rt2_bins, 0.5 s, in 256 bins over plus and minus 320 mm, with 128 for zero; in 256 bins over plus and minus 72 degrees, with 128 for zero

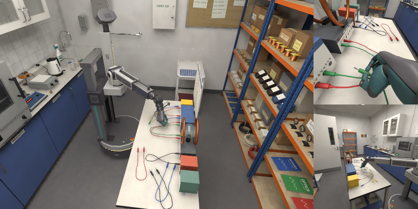R 618 -562 49, 50 5 -86, -28 -94 -22, 0, tips 19 37 104, 19 58 103, 7 33 70, -8 28 65, -17 31 57. Base. Camera 597 -1783 1152, -5 81 -59, 100 6 1

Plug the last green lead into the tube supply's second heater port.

0 145 118 121 136 126 148 255 128 128 128 128 128 128 128 128 128 128 128 128 128 128 128 128 128 128
